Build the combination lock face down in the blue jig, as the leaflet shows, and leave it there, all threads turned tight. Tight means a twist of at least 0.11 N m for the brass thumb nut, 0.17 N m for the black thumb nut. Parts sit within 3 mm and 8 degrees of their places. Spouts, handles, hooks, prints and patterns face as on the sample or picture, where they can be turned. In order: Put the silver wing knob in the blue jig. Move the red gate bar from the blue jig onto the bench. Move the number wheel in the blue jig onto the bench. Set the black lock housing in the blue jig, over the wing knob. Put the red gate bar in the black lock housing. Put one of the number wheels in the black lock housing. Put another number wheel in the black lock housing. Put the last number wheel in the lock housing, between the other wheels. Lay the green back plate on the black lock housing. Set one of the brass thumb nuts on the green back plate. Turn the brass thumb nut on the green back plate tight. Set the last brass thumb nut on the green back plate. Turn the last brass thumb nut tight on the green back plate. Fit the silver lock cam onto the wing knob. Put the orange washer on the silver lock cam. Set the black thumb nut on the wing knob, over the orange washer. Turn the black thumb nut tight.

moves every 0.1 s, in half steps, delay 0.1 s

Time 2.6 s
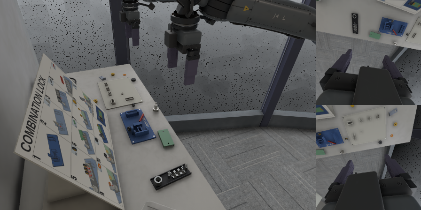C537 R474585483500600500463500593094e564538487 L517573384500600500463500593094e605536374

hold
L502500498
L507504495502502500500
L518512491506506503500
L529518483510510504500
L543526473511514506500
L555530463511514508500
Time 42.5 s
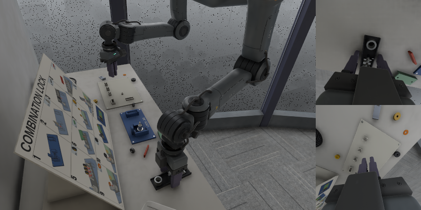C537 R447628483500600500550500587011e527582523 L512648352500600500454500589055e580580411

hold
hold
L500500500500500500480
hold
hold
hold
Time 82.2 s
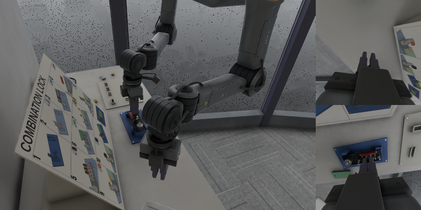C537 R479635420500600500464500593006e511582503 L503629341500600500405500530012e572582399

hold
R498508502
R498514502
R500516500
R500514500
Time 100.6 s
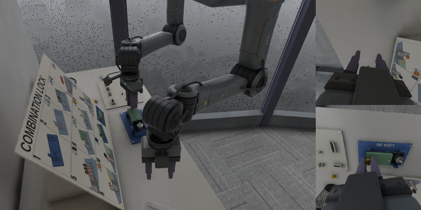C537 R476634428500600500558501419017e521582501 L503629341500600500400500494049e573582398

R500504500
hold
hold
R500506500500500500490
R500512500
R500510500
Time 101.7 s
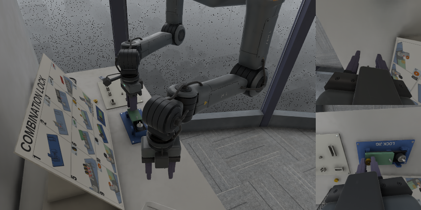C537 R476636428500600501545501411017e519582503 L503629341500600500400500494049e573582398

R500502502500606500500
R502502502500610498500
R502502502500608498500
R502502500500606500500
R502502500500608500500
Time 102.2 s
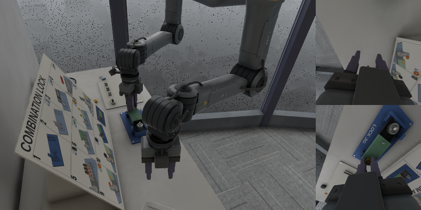C537 R476636428500600500452501412017e519583507 L503629341500600500400500494049e573582398

R502502500500608500500
R502502500500608500500
R502502502498606500500
R502502502498606500500
R502502500500606498500e480500497
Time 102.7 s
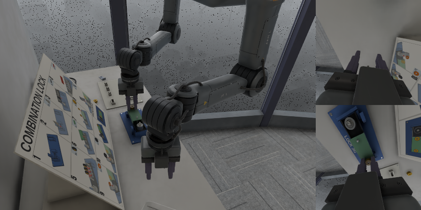C537 R476636428500600500400500495017e516583509 L503629341500600500400500494049e573582398

R502502500500606498500
R502502500500608498500
R502502500500608500500
R502502500500606500500
R502502500500606500500
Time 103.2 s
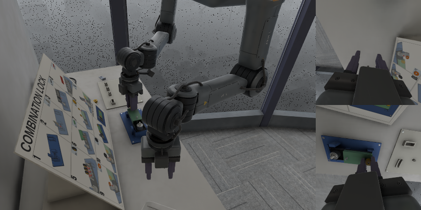C537 R476636428500600500444500583017e510582508 L503629341500600500400500494049e573582398

R502502500500608498500
R502502500500608498500
R502502500500606500500
R502502500500606500500
R502502500500598500510e491498492
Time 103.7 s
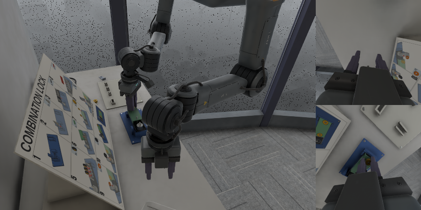C537 R476636428500600500542500591017e505582504 L503629341500600500400500494049e573582398

R502502500500562500509
hold
hold
hold
hold
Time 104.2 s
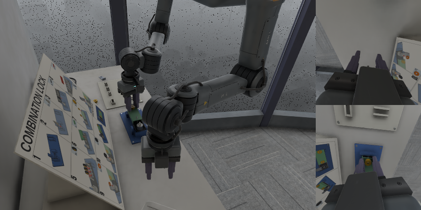C537 R476636428500600500579500561026e504581503 L503629341500600500400500494049e573582398

hold
hold
R500500498500482500500
R500500498500460500500
R500500500500432500500
R500500502500408500500
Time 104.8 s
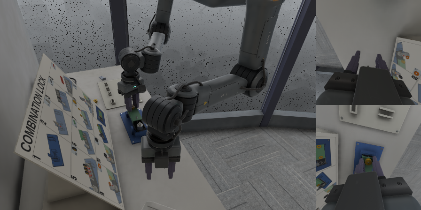C537 R476636427500600500569500572026e505582503 L503629341500600500400500494049e573582398

R502500502500398500500
R500500500500396500500
R500500500500396502500
R500500500500398502500
R500500500500396500500
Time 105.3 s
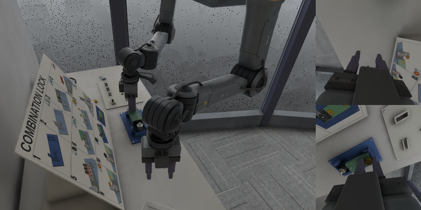C537 R476636428499600500482500598026e510582508 L503629341500600500400500494049e573582398

R500500500500396500500
R500500500500396500500
R500500500502396500500
R500498498502396500500
R498498498500396500500
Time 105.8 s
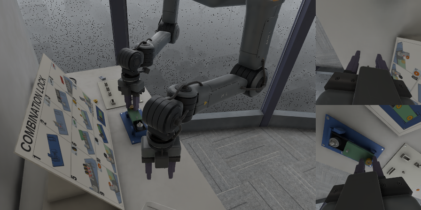C537 R476636428500600500408499538026e514583509 L503629341500600500400500494049e573582398

R500500500500396500500
R500500502500396500500
R500500500500398500500
R500500498500398500500
R500500500500396500500
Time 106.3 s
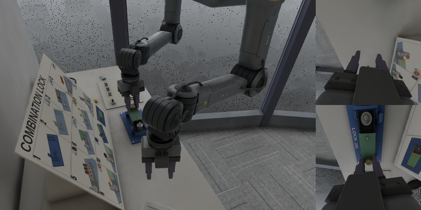C537 R476636428500600500418500443026e518583508 L503629341500600500400500494049e573582398

R500500502500396500500
R500500500500396500500
R500500500502396500500
R500500500502396500500
R500500500500396500500
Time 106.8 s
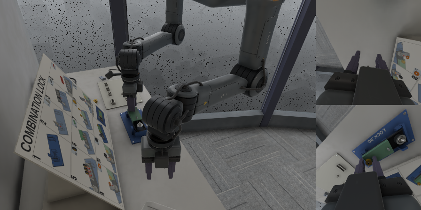C537 R476636428500600500503500400026e520583504 L503629341500600500400500494049e573582398

R500500500500396500500e502498486
R500500500500396500500
R500500500500398500500
R500498498500402500500
R500500500500422500500
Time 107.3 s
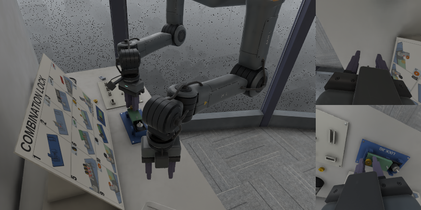C537 R476636428499600500585500448026e520582498 L503629341500600500400500494049e573582398

R500500500500448500500
R500500500502474500500
R500500500
hold
hold
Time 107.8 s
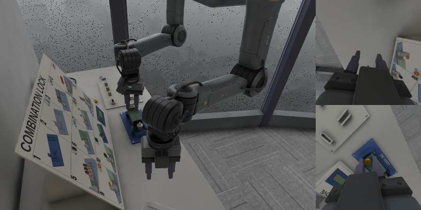C537 R476636428499600500599501489026e520581495 L503629341500600500400500494049e573582398

R500500500500502500484
hold
hold
hold
hold
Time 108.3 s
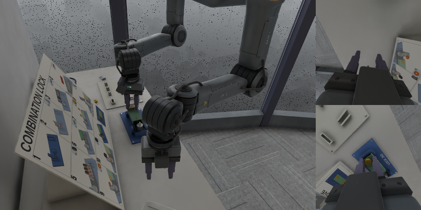C537 R476636428499600500599501488025e520581495 L503629341500600500400500494049e573582398

hold
hold
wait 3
R500500500500518500500
R500500500500542500500
R500500500500572500500
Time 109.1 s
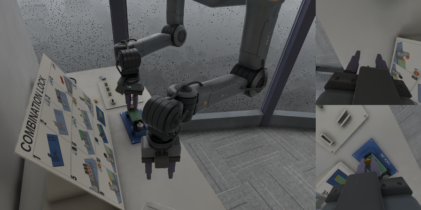C537 R476636428500600500598501482017e520581495 L503629341500600500400500494049e573582398

R500500500500594500500
R500500500500604500500
R500500502500606500500
R500500502500608502500
R500500500502608502500
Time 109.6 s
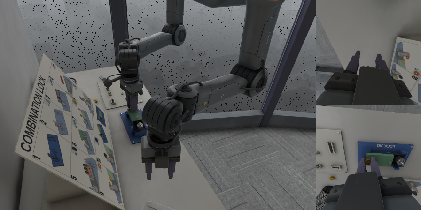C537 R476636428500600500551500414017e520582501 L503629341500600500400500494049e573582398

R500500500500606500500
R500500500500606500500
R500500500500608500500
R500500500500608500500
R502500500500606500500
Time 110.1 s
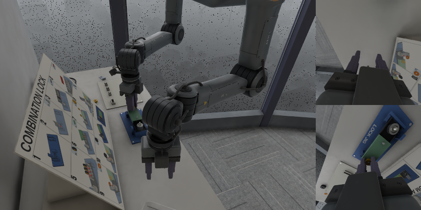C537 R476636428500600500452500412017e519583506 L503629341500600500400500494049e573582398

R502500500500606498500
R502500500500606498500
R502500500502608498500
R502500500500608498500
R502500500500606498500
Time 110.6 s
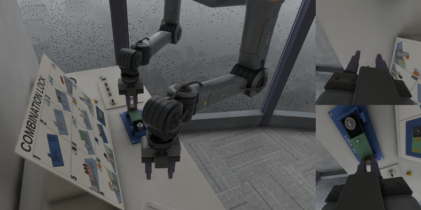C537 R476636428500600500400500495017e517583508 L503629341500600500400500494049e573582398

R502500500500606500500
R502500500500606500500
R502500500500608498500
R502500500500608498500
R502500500500606498500
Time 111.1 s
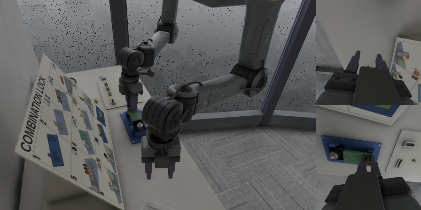C537 R476636428500600500444500583017e513583509 L503629341500600500400500494049e573582398

R502500500500606498500e478498488
R502500500500608500500
R502500500500606500500
R502500500498606500500
R502500500498600500510
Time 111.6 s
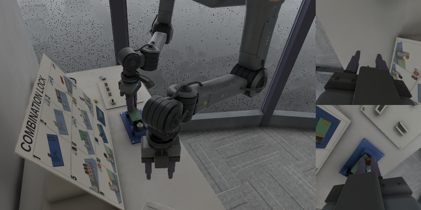C537 R476636428499600500541500591017e507582506 L503629341500600500400500494049e573583398

R502500500500560498509
R502500500500520498500
hold
hold
hold
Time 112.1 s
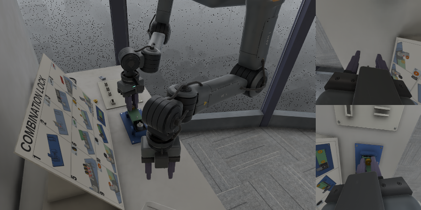C537 R476636428500600500579500561025e504582504 L503629341500600500400500494049e573583398

hold
hold
hold
R500500500500482500500
R500500500500458500500
R500500500500432500500
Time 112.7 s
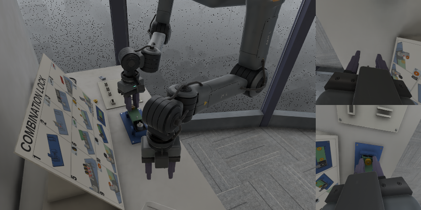C537 R476636428500600500572500569026e505582504 L503629341500600500400500494049e573583398

R500500500500410502500
R500500500500398502500
R500500500500396500500
R500498500500396500500
R500500500500396500500
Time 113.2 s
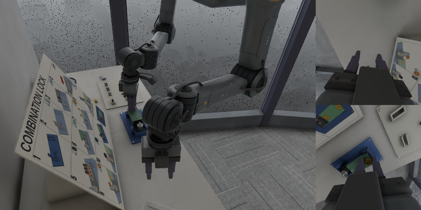C537 R476636428500600500492500600026e510583507 L503629341500600500400500494049e573583398

R500500500500396500500
R500500500500396502500
R500500500500396502500
R500500500500396500500
R500500498500396500500
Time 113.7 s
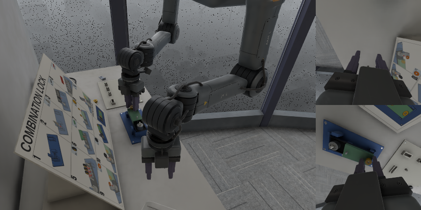C537 R476636428500600500412500547026e514583509 L503629341500600500400500494049e573583398

R500500498500396500500
R500500500500396500500
R500500502500396502500
R500500500500396502500
R500500500500396500500
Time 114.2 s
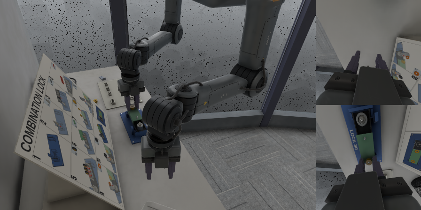C537 R476636428500600499413499451026e518583508 L503629341500600500400500494049e573583398

R500500500502398500500
R500500500502396500500e501498492
R500500500500396500500
R500500500500396500500
R500500500500396500500
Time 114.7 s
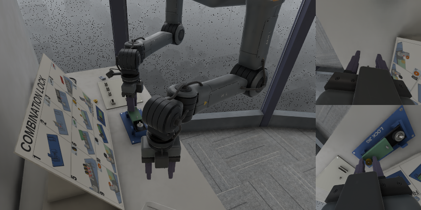C537 R476636428500600500493500400026e519583505 L503629341500600500400500494049e573582398

R500500498500402500500
R500500500500424500500
R500500500500448500500
R500500500500474500500
R500500500500492500500
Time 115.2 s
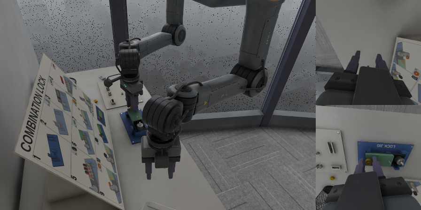C537 R476636428500600500561500421026e520582501 L503629341500600500400500494049e573582398

hold
hold
R500500500500500500483
hold
hold
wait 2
